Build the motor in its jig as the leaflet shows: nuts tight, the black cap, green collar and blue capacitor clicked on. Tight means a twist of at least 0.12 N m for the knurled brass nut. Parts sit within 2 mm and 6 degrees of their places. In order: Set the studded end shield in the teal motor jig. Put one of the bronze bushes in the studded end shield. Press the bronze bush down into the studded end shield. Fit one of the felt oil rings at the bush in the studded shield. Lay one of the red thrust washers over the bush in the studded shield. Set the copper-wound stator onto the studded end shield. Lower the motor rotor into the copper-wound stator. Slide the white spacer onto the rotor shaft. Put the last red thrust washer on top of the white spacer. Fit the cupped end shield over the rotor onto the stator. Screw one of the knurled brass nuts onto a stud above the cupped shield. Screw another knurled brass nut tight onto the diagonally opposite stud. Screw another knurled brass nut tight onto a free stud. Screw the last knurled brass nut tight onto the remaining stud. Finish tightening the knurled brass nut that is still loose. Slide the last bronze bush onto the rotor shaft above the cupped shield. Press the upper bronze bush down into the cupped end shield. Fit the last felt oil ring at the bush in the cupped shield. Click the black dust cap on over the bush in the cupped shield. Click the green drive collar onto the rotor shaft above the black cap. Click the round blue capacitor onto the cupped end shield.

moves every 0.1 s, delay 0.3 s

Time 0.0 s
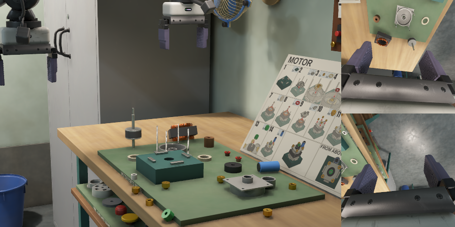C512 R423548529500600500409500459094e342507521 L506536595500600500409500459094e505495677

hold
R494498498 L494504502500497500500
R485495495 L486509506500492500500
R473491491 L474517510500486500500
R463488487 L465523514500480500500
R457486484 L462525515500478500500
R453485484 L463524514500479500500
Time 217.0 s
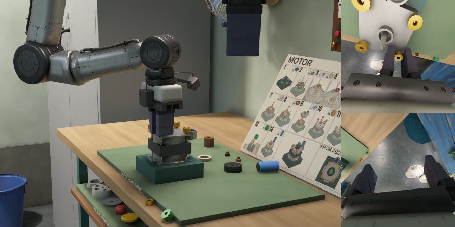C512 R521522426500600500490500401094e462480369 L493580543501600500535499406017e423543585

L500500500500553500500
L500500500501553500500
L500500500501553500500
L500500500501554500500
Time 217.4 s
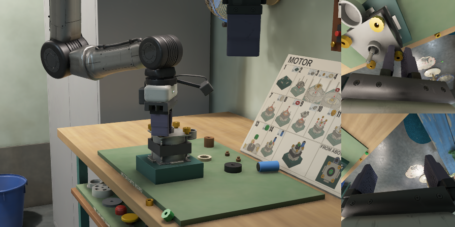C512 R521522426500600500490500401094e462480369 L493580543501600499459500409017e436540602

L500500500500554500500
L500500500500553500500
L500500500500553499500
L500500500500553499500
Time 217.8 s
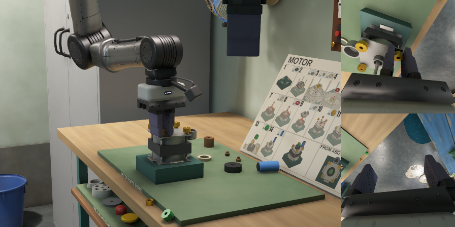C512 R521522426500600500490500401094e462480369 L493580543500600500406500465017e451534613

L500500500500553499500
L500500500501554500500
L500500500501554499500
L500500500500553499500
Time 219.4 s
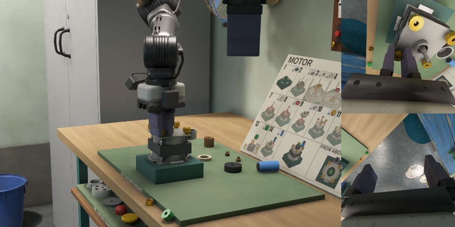C512 R521522426500600500490500401094e462480369 L493580543500600500593500538017e494509621

hold
L499500500500500500510
L499500500500500500506
hold
L500500500500496500500
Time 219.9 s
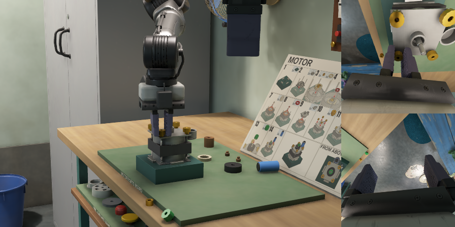C512 R521522426500600500490500401094e462480369 L493580543500600500598500518017e495508621

L501500499500478500500
L500500499500457500500
L499500499500447500500
L500500499500446500500e475517503
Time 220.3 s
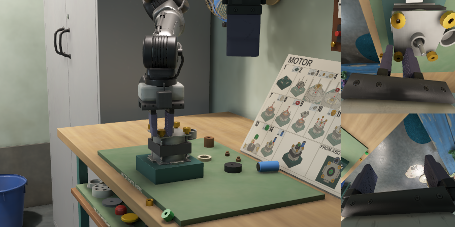C512 R521522426500600500490500401094e462480369 L493580543500600500597500524023e495508621

L501500499500446500500
L500501500500446500500
L500500500500445499500
L500500500500446499500
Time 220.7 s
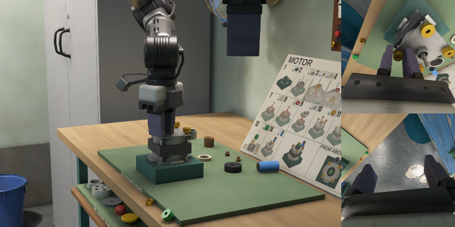C512 R521522426500600500490500401094e462480369 L493580543500600500546500589023e484516622

L500500500500446500500
L500500500500446500500
L500500499500445500500
L500500499500445500500
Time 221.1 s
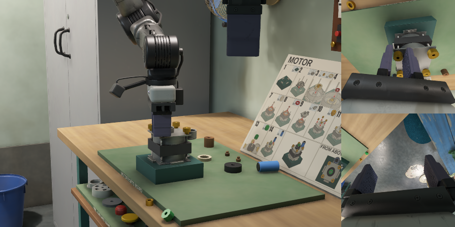C512 R521522426500600500490500401094e462480369 L493580543500600500469500595023e474522622

L500500500500446500500e470516491
L500500500500446500500
L499501500500446500500
L500501500500446499500
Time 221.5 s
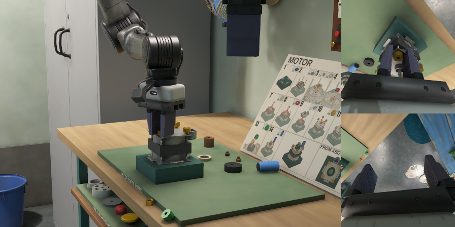C512 R521522426500600500490500401094e462480369 L493580543500600500415500553023e467526620

L501500500500446499500
L500500500500446500500
L500500500500445500500
L500500500500446500500
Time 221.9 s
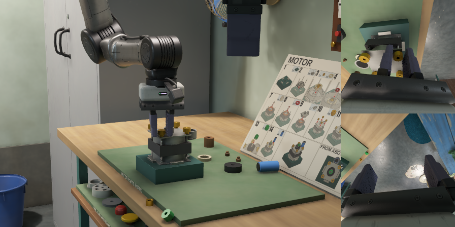C512 R521522426500600500490500401094e462480369 L493580543501600500406500467023e450534613

L500500499500446500500
L500500500500446500500
L500500500500446500500
L500500500500446500500
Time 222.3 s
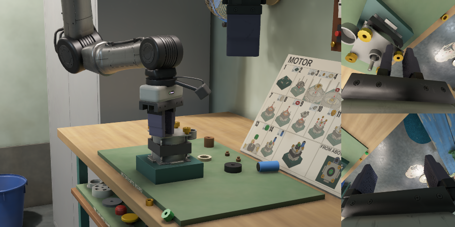C512 R521522426500600500490500401094e462480369 L493580543500600500458500409023e436540601

L500500499500446499500
L500500499500446500500
L500500500500446500500
L500500500500446500500
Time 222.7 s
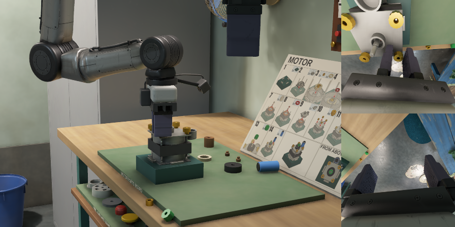C512 R521522426500600500490500401094e462480369 L493580543500600500535499406023e423543584

L500500500500446500500
L500500500500450500500e489493454
L501500500501468500500
L501499500e499499494
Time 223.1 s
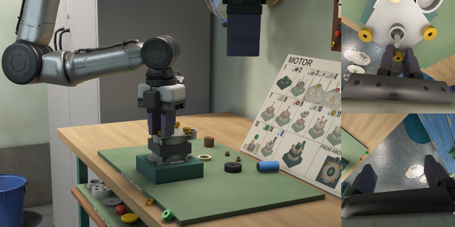C512 R521522426500600500490500401094e462480369 L493580543500600499592500460023e413541561

Le500500503
hold
L500500500500500500486
hold
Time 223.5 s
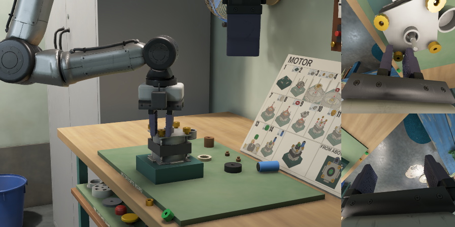C512 R521522426500600500490500401094e462480369 L493580543500600500599500487023e412540555

L500500500500501500500
hold
L500500500500504499500
L500500500500522499500
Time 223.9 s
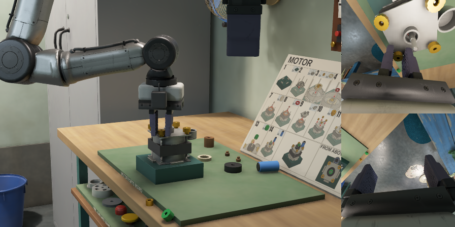C512 R521522426500600500490500401094e462480369 L493580543500600500599500488017e412540555

L500500499500542500500
L500500499500553500500e517507554
L500500499500555500500
L500500500500554500500
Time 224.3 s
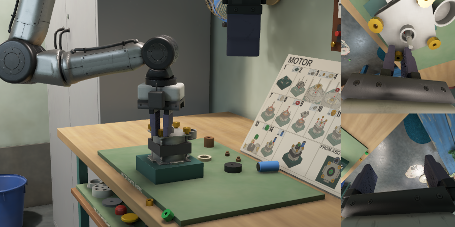C512 R521522426500600500490500401094e462480369 L493580543501600500594499466016e413541559

L500500500500553500500
L500500500501554500500
L500500500501554500500
L500500500500554500500
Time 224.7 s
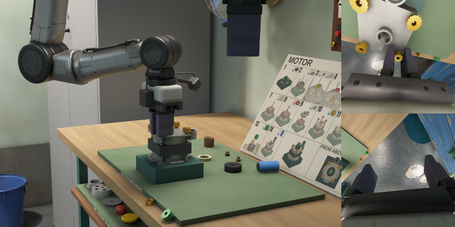C512 R521522426500600500490500401094e462480369 L493580543500600499533499405016e424543586

L500500500500554500500
L500500500500554500500
L500500500501554499500
L500500500501554499500
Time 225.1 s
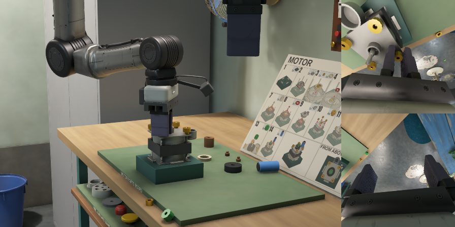C512 R521522426500600500490500401094e462480369 L493580543500600500464500407016e434540599

L500500500500554500500
L500500500500554500500
L500500500500554500500
L500500500501554499500
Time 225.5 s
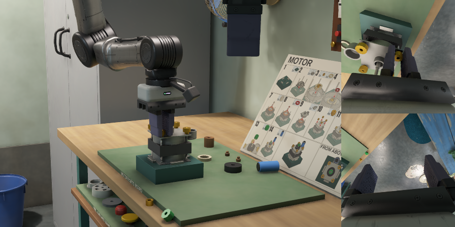C512 R521522426500600500490500401094e462480369 L493580543500600500408500460016e448535611

L500500500501554499500
L500500500500554500500
L500500500500555500500
L500500500500554500500
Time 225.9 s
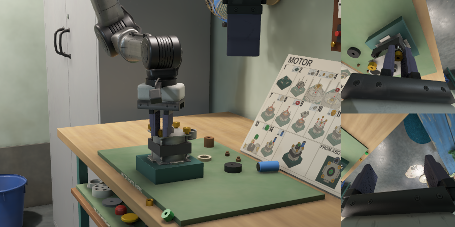C512 R521522426500600500490500401094e462480369 L493580543501600500407500537016e462529619

L500500500500554499500
L500500500500554499500
L500500500500555500500
L500500500501555500500
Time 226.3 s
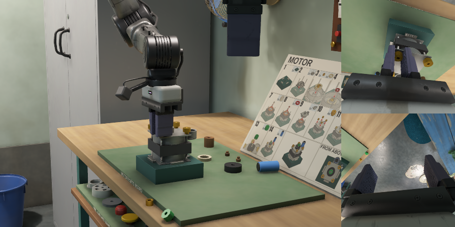C512 R521522426500600500490500401094e462480369 L493580543500600500462500592016e474522622

L500500500501554499500
L500500500500554499500e519488498
L500500499500555500500
L500500499500555500500
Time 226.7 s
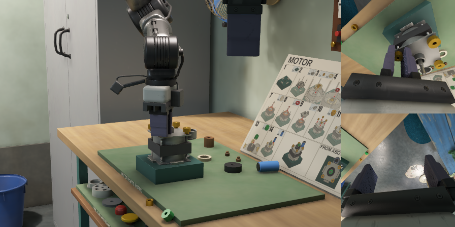C512 R521522426500600500490500401094e462480369 L493580543500600500548500588016e486514622

L500500499500551500500
L500500499500532500500
L500500499500512500500
hold
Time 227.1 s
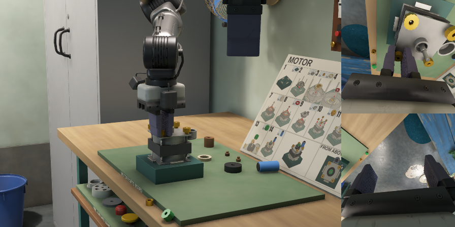C512 R521522426500600500490500401094e462480369 L493580543500600500593500536016e493510621

hold
L500500499500500500510
L500500499500501500507
hold
L500500499500496500500
L500500500500478500500
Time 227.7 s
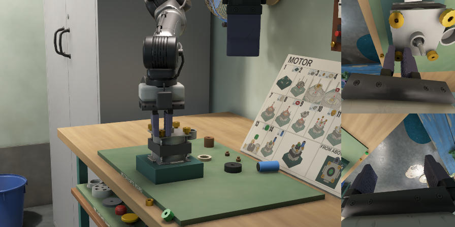C512 R521522426500600500490500401094e462480369 L493580543500600500598500518016e496507621

L500500501500459500500
L499501501500450500500
L500501500500448500500
L500500500500447500500
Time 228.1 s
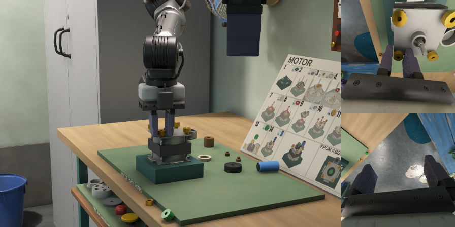C512 R521522426500600500490500401094e462480369 L493580543500600500593500537023e493510621

L500500500500447500500e476516501
L500500500500448500500
L500500500500448500500
L500500500500448500500
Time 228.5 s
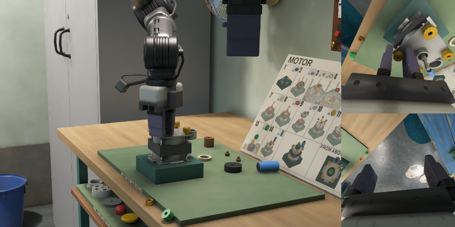C512 R521522426500600500490500401094e462480369 L493580543500600500550500587023e486514622

L500500500500448500500
L500500500500447500500
L500500500500447500500
L500500500500448500500
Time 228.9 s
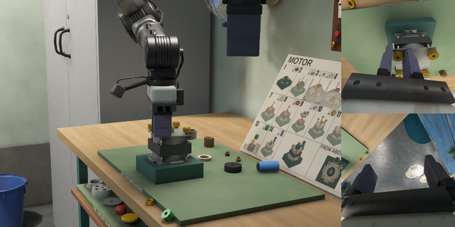C512 R521522426500600500490500401094e462480369 L493580543500600500476500597023e477520622

L500500499500448500500e471516491
L500500499500448500500
L499501500500448500500
L500500500500448500500
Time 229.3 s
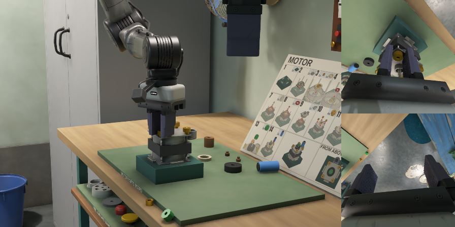C512 R521522426500600500490500401094e462480369 L493580543500600500415500553023e467526620

L500500500500448500500
L500500499500447500500
L500500500500447500500
L500500500500448500500
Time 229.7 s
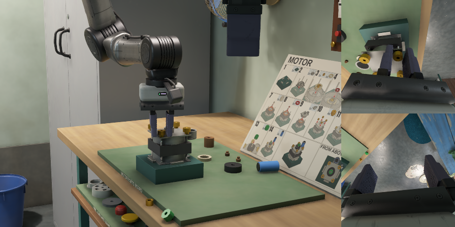C512 R521522426500600500490500401094e462480369 L493580543500600500402500479023e454532615

L500500500500448500500
L500500500500448500500
L500500500500451500500
L500500500501469500500
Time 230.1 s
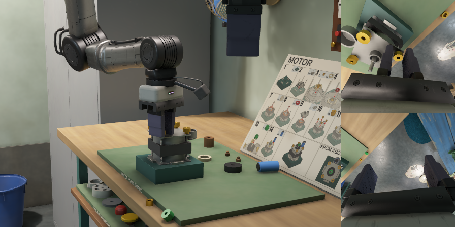C512 R521522426500600500490500401094e462480369 L493580543500600499453499412023e437539603

hold
hold
hold
L500500499500500500486
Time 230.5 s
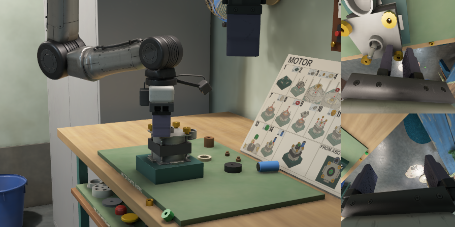C512 R521522426500600500490500401094e462480369 L493580543500600500506500400023e429542594

L500500499500501500500
L500500500
L500500500500504500500
L500500500500521500500
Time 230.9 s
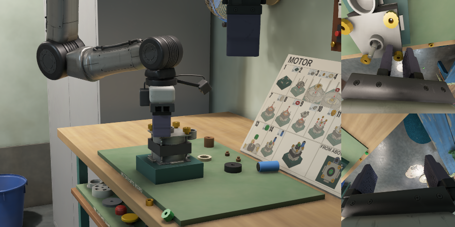C512 R521522426500600500490500401094e462480369 L493580543500600500507500400023e429542593

L500500500500541500500
L500500500500551500500
L500500500500554500500
L500500500500554500500
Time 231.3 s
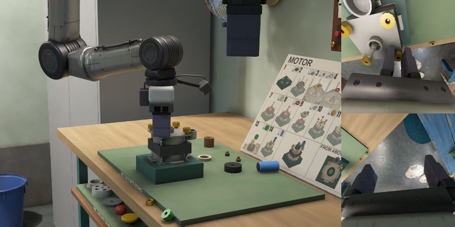C512 R521522426500600500490500401094e462480369 L493580543500600500486500401016e434540600

L500500500500553500500
L500500500500553500500
L500500500500553500500
L500500500500553500500
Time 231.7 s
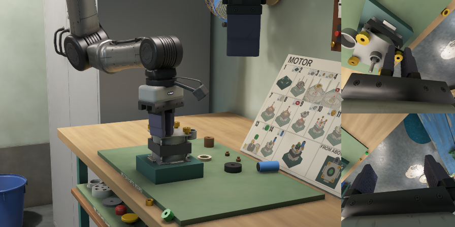C512 R521522426500600500490500401094e462480369 L493580543500600500420500440016e449535612

L500500500500553499500
L500500500500553499500
L500500500501553500500e525487507
L500500500501554500500
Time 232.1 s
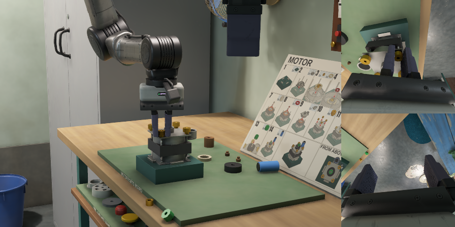C512 R521522426500600500490500401094e462480369 L493580543500600500400500503016e459530617

L500500500500554499500
L500500500500553500500
L500500500500554500500
L500500500500554500500
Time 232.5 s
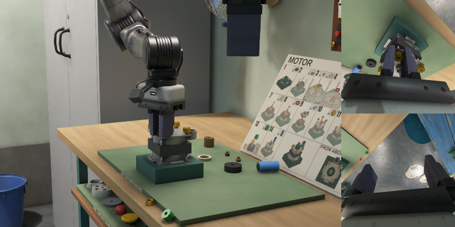C512 R521522426500600500490500401094e462480369 L493580543500600500431500572016e470524621

L500500500500554500500
L500500500500554500500
L500500500500550500500
L500500500500532500500
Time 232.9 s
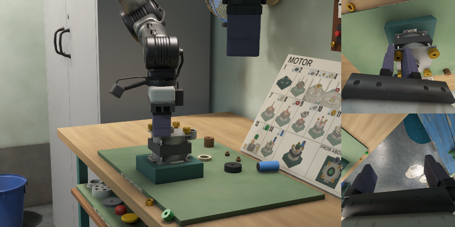C512 R521522426500600500490500401094e462480369 L493580543500600500511500599017e483516622

L500500500500513500500
hold
hold
L500500500500500500510
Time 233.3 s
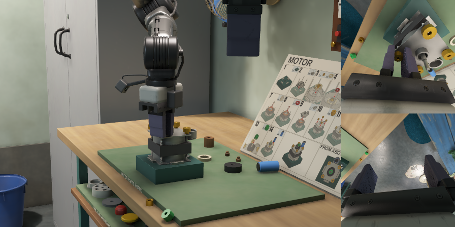C512 R521522426500600500490500401094e462480369 L493580543500600500563500578017e489513622

L500500500500500500506
hold
hold
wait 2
L500498500
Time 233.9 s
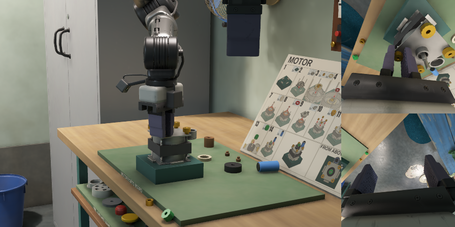C512 R521522426500600500490500401094e462480369 L493580543500600500563500577023e489513622

L500491500
L500483500500498500500
L502480501500488500500
L503482501500476500500
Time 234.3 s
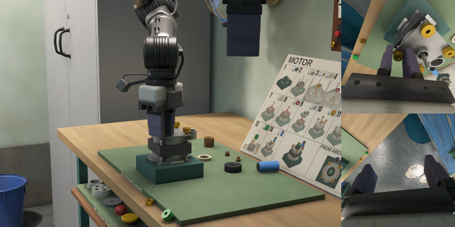C512 R521522426500600500490500401094e462480369 L493580543500600500563500577023e489513622

L503487501500465500500
L502492501500457500500e483511501
L502495501500453500500
L502496501500452500500
